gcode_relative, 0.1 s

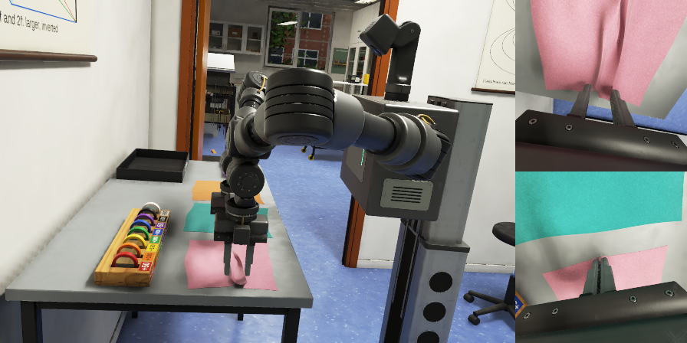R 457 84 13, 0 0 -100, -99 -11 0, 2. L 425 296 35, 0 0 -100, -99 -11 0, 33. Base. Camera 406 1113 464, -1 -97 -25, -100 -1 9

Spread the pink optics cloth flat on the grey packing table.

T1 G91 G1 X0.0 Y0.0 Z0.0 A0.0 B0.0 C0.0 S0.0
T2 G91 G1 X0.7 Y1.5 Z-1.7 A0.0 B0.0 C0.0 S52.2
